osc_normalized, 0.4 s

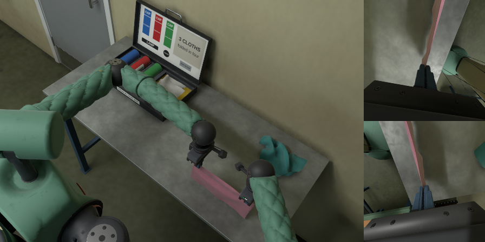R 562 -445 146, 0 0 -100, 100 0 0, 2. L 562 -211 147, -2 0 -100, -100 0 2, 2. Base. Camera -34 -569 1317, 49 37 -79, 64 -77 3

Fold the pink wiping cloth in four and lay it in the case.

[0.169, 0.001, -0.124, -0.005, 0.117, -0.004, 0.93, 0.165, 0.001, -0.129, 0.010, 0.115, -0.002, 0.91, 0.000, 0.000, 0.000]
